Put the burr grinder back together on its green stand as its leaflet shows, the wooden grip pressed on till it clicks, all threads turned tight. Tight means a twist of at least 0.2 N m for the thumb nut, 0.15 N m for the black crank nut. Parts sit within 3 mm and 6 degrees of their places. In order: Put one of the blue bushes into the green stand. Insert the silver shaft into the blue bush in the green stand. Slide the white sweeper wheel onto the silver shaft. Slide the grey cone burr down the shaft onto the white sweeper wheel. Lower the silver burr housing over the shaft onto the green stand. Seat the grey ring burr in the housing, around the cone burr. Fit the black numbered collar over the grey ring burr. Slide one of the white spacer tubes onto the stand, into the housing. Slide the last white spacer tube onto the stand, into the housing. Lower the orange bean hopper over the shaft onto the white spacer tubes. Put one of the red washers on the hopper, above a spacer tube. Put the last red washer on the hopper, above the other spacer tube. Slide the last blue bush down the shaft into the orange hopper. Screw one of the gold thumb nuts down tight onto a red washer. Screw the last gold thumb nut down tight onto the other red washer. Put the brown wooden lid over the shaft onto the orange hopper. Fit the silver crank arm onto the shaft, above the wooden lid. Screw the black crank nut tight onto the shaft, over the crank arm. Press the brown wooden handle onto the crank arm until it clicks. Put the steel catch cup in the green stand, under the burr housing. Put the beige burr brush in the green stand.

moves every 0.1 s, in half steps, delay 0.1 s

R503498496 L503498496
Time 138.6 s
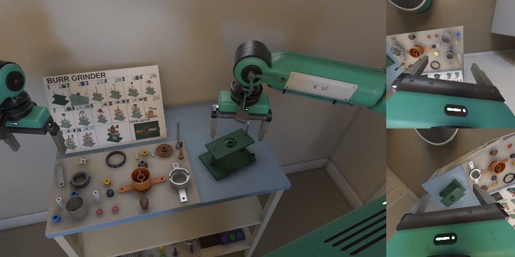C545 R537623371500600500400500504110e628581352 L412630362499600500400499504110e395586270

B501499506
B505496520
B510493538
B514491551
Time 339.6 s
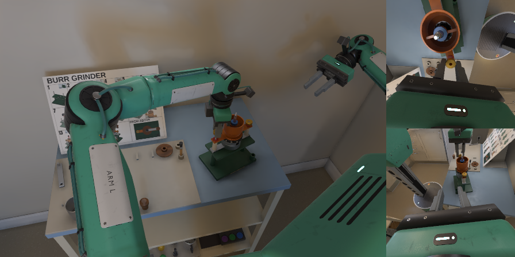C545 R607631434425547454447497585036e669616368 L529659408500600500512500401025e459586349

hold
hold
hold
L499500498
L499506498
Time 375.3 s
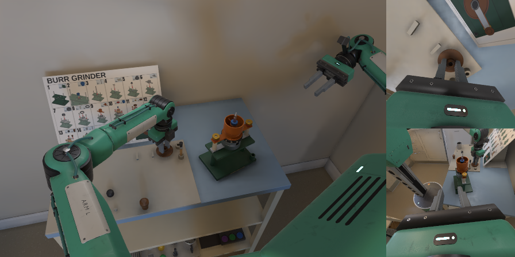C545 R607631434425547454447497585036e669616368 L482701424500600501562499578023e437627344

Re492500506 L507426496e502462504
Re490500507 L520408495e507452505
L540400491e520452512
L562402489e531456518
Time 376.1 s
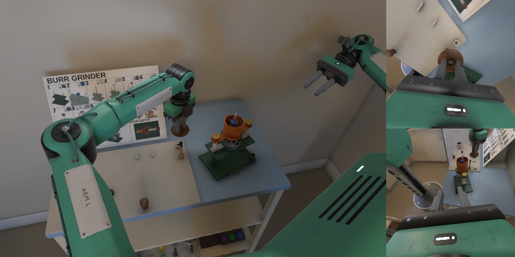C545 R607631434425547454447497585036e669616368 L500667422500600501562499578023e443609347

L588422484
L588420484e564458517
L588422484e571456516
L588420484e577458515
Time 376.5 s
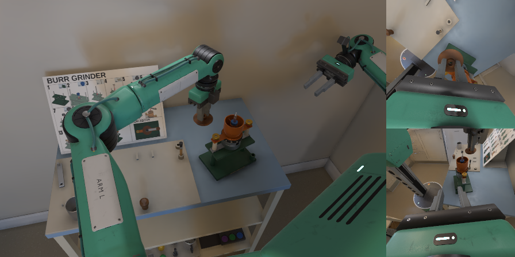C545 R607631434425547454447498585036e669616368 L520650420500600501562499578023e455600352

L591428485
L587442485
L560484490
L528518493
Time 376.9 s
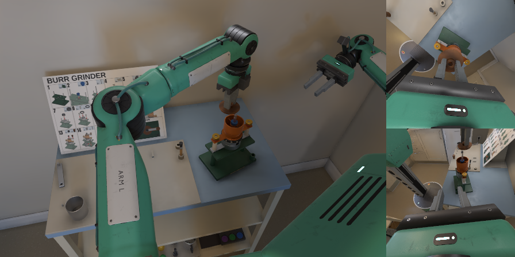C545 R607631434425547454447497585036e669616368 L540635418500600500562499578023e472592355

L505522497
L499508498
L498500496
hold
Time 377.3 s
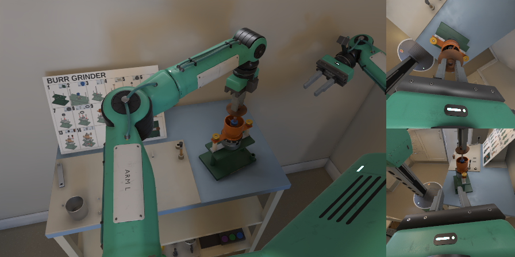C545 R607631434425547454447498585036e669616369 L544638417501600501562499578023e474594356

hold
hold
hold
L496498497
hold
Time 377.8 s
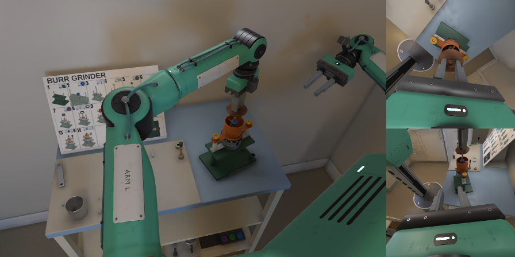C545 R607631434425547454447497585036e669616368 L544638417501600501562499578023e474594356

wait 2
L498502496
L498506496
L498508496
L498508496
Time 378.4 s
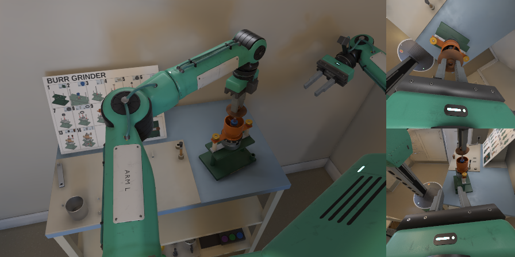C545 R607631434425547454447497585036e669616368 L544639417500600501562499578023e474594356

L498510496
L498510496
L496508497e503502501
L496508497
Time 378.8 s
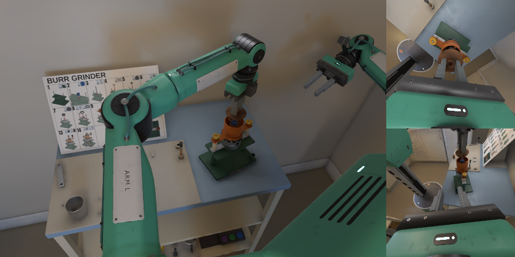C545 R607631434425547454447497585036e669616368 L544642417501600501562499578023e473596356

L498508496
L498510496
L499508498
L499508498
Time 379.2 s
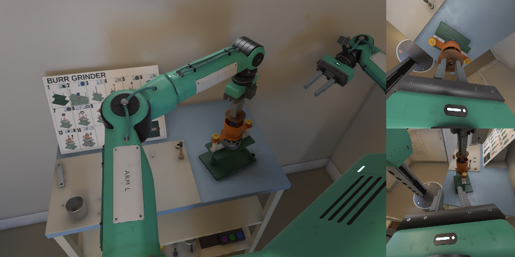C545 R607631434425547454447497585036e669616368 L544644417501600501562499578023e473596356

L498510496
L498510496
L498510496
L498508496
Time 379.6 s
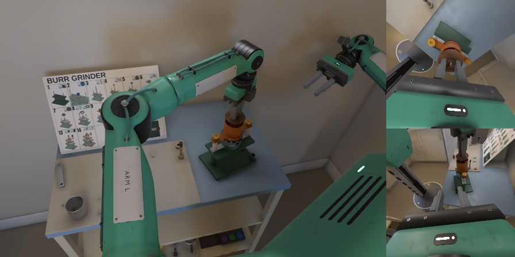C545 R607631434425547454447497585036e669616368 L544647417501600501562499578023e473598356

L496508497
L496508497
L498510496
L499510498
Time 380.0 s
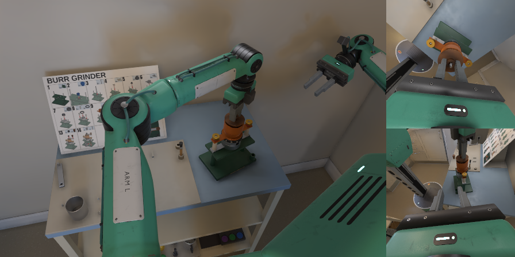C545 R607631434425547454447497585036e669616368 L544649417501600501562499578023e472599357

L499508498
L498510496
L498508496
L498502496
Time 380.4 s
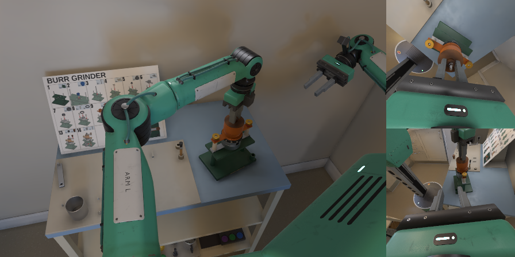C545 R607631434425547454447497585036e669616368 L544651417501600501562499578023e472600357

hold
hold
L498498496
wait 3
L498498496500500500510
hold
hold
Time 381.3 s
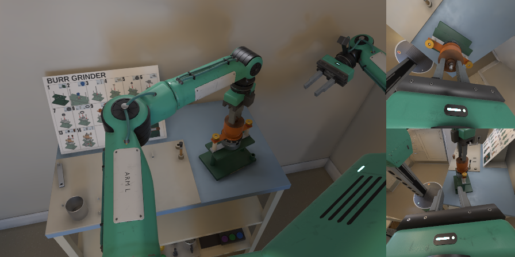C545 R607631434425547454447497585036e669616368 L544651417501600501562499578033e472600357

hold
L499492498
L498474496
L496454496502498499500
L488438495502494499500
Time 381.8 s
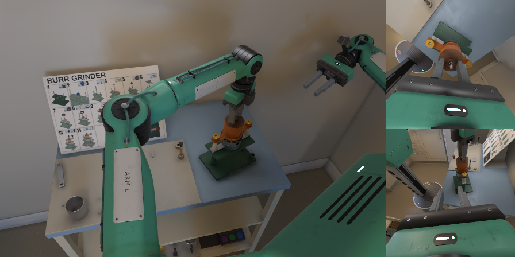C545 R607631434425547454447498585036e669616368 L544649417501600501562499578033e472599357

L468444494500486500500
L428478487500466500500e445488485
L395512484499450498500e412500477
L383530481499444498500e402512471
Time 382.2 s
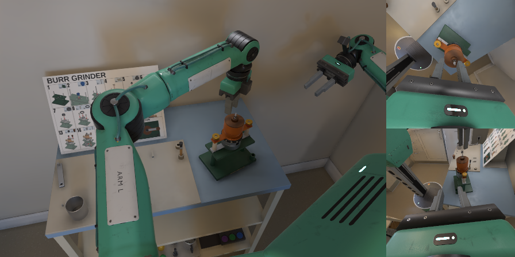C545 R607631434425547454447497585036e669616368 L536639416500600502551498586033e466595354

L385538480500444500500e408518468
L389540480500444500500e413522466
L390540482498444501500e420520462
L388540483498446501500e423524458
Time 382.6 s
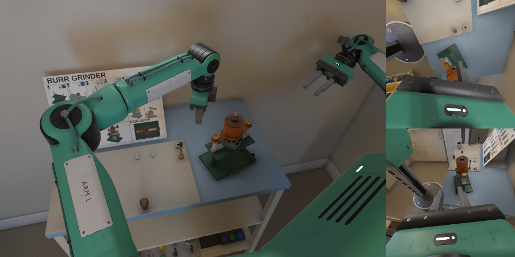C545 R607631434425547454447497585036e669616368 L511647412501600502510498599033e444597346

L387540481500446500500e426522455
L385542480500444500500e428522451
L387540481500444500500e434524450
L388540483499446498500e442522451
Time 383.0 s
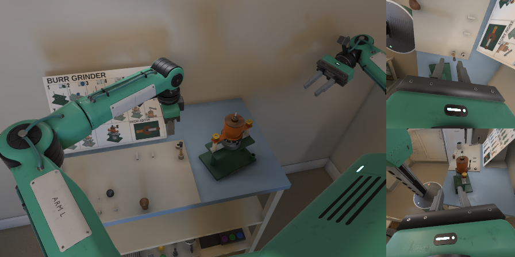C545 R607631434425547454447497585036e669616368 L487657408500600502468498595033e427602335

L388540483499446498500
L387538481500446500500
L387540481500444500500
L388540483500444500500e460520453
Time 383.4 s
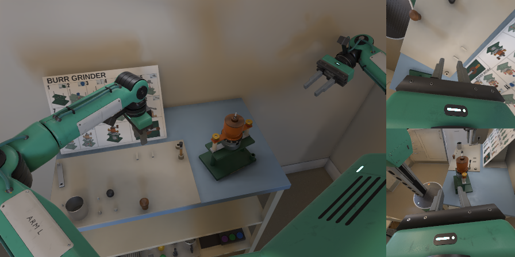C545 R607631434425547454447497585036e669616368 L462666403501600502433499574033e414607323

L388540483500446500500e467516456
L387540481498444501500e471520461
L390540482500444500500e476522465
L390540482501446502500e479518468
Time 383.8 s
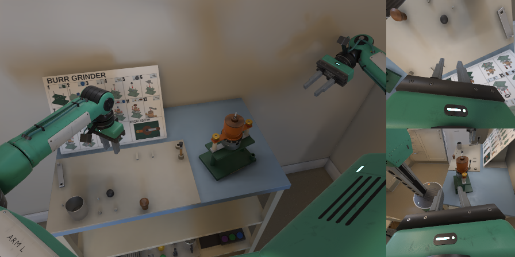C545 R607631434425547454447498585036e669616368 L437675399500600501408500539033e406611311

L388540483501446502500e482520469
L386538484500444500500e486522476
L388540483500444500500e489520479
L393540483500446500500e494516488
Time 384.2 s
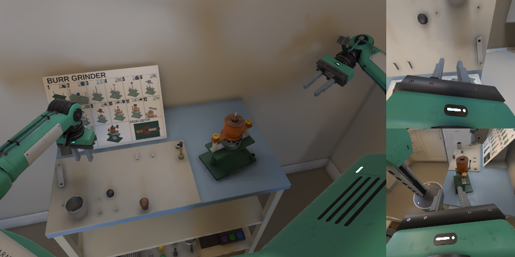C545 R607631434425547454447498585036e669616368 L413685395500600501400500497033e401615303

L403534482501452502500
L427524488501464502500
L453514492500476500500
L480504497
